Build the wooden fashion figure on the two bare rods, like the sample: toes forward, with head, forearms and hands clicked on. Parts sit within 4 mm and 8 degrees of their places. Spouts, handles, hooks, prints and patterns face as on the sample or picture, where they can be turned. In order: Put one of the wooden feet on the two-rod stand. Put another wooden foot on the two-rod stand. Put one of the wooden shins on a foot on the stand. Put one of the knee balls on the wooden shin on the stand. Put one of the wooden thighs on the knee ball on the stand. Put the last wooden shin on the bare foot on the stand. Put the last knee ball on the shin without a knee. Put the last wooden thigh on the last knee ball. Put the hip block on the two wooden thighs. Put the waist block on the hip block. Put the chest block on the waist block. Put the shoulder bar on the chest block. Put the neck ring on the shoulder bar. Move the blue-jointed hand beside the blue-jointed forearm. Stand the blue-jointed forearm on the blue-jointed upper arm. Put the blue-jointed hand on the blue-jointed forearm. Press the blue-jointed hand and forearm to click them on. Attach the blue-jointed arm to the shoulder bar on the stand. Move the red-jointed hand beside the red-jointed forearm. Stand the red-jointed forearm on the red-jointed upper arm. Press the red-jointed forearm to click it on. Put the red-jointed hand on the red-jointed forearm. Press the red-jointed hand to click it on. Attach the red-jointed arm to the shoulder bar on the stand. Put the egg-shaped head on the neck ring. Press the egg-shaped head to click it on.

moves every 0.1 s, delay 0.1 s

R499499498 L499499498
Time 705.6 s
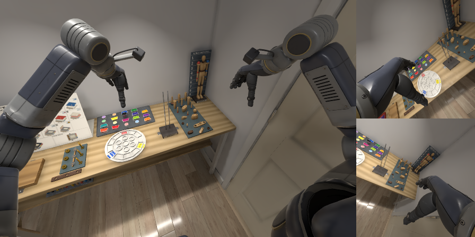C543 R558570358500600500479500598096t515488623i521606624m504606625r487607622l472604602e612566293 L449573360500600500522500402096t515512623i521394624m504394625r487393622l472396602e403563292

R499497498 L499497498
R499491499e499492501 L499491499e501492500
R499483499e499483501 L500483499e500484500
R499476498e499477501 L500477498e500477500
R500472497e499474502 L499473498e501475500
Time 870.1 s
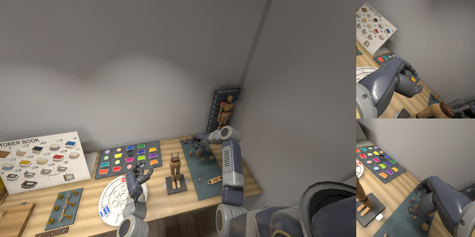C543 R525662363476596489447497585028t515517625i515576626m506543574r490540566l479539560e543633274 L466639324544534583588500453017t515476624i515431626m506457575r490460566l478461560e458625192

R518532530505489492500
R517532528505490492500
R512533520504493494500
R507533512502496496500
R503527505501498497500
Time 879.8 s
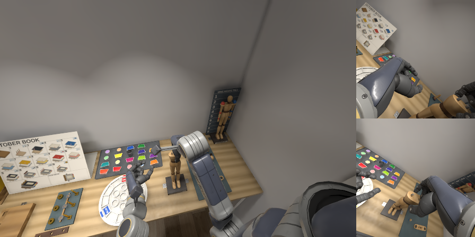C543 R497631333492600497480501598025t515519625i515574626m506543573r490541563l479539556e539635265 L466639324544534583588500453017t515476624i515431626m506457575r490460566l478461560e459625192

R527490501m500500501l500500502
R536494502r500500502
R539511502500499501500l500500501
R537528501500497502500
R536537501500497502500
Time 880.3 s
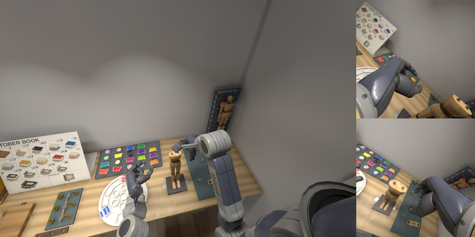C543 R514632334491600497479501598025t515519625i515574626m506544574r490541566l479539559e542636262 L466639324544534583588500453017t515476624i515431626m506457575r490460566l478461560e459625192

R535539501500498502500
R534539501500498502500
R534539501500497501500
R534539501501497501500
R534539501501498502500
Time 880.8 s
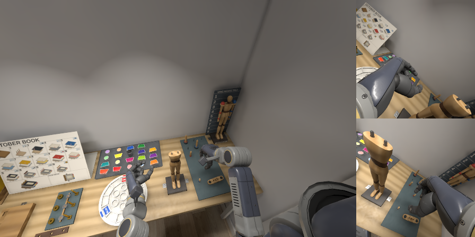C543 R533653336488599496474501596025t515519625i515574626m506544574r490541566l479539560e549636245 L466639324544534583588500453017t515476624i515431626m506457575r490460566l478461560e458625192

R535539501500498502500
R535539502500497501500
R533539501500497501500
R531539501500498501500
R523539500500498501500
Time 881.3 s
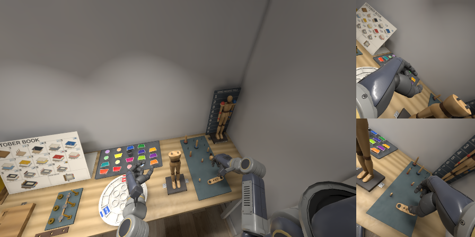C543 R551675337484599495469500595025t515519625i515574626m506544574r490541566l479539560e548636242 L466639324544534583588500453017t515476624i515431626m506457575r490460566l478461560e458625192

R514537499
R506529499
R501519499
R499509498
hold
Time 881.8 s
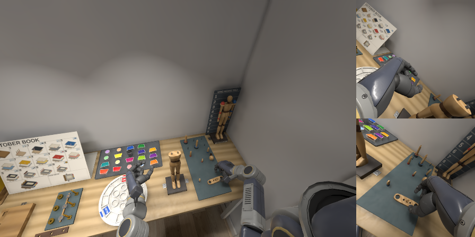C543 R557691337483598494468500595025t515519625i515574626m506544574r490541566l479539560e547636245 L466639324544534583588500453017t515476624i515431626m506457575r490460566l478461560e458625192

hold
hold
hold
R499504500t501506500i500495500
R498509500
R497514499t500505500i499495500
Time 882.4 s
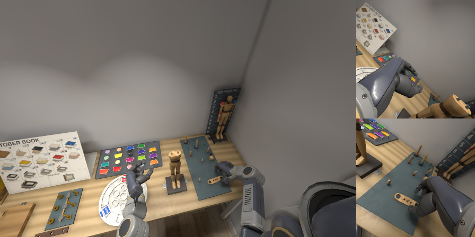C543 R556692337484599494468500595023t515520625i515573626m506544574r490541566l479539560e547636245 L466639324544534583588500453017t515476624i515431626m506457575r490460566l478461560e458625192

R497516498t500505500i500495500
R497514498t500503499i500496499r500500499
R498509499t500509498i501490498m500500498r500500498l500501498
R499504499t500502499i500496499m499500500r499500500l500501500
Rt500507498i501492498m500500498r500500499l500500499
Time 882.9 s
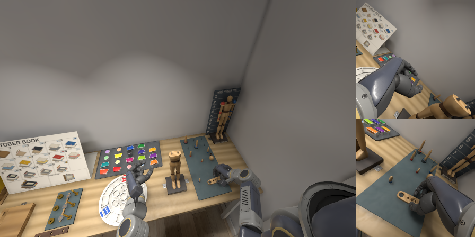C543 R555699336484598494468500595010t515529624i515565625m507544574r490541566l479539559e547636245 L466639324544534583588500453017t515476624i515431626m506457575r490460566l478461560e458625192

Rt500496501i500504501m500500501r500500501l500500501
Rt500502500i500498500m501500500r500500499
Rt499498502i499502502m500500502r500500501
Rt500502501i500498501
Rt500503501i500497501
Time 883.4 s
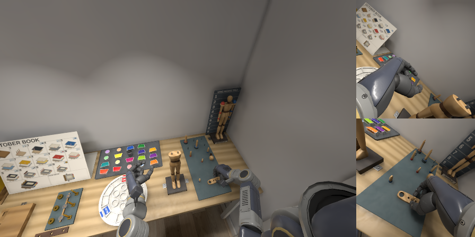C543 R555700336484599494468500595006t515531624i516561625m507543573r490541565l478539559e547636245 L466639324544534583588500453017t515476624i515431626m506457575r490460566l478461560e458625192

Rt500505500i500495500
Rt500505500i501494500
Rt500505500i501494500
Rt500501500
Rt500505498i500495498m500500499r500500499
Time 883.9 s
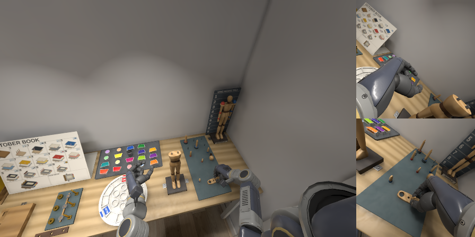C543 R555700336484599494468500595000t515535625i516557626m506543574r490541566l478539559e547636245 L466639324544534583588500453017t515476624i515431626m506457575r490460566l478461560e458625192

Rt501509497i502491496m500500497r500500497l501500498
Rt501513495i502489495
R500498499t501512496m500500497r500500497l501500497
R499491499t501512496i501488496m500500497r500500497
R498481499m500500497l500500498
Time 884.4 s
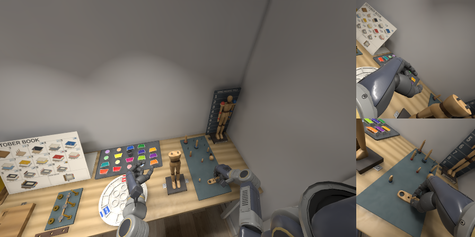C543 R555700336484599494468500595000t515537624i517556626m506544572r490540563l479539557e547636245 L466639324544534583588500453017t515476624i515431626m506457575r490460566l478461560e458625192

R493468499m500500497r500500497l500500498
R488458498
R482453498500501500500m500500497r500500497l500501498
R477452498500502500500
R476451497500502501500m500500497r500501497l500501498
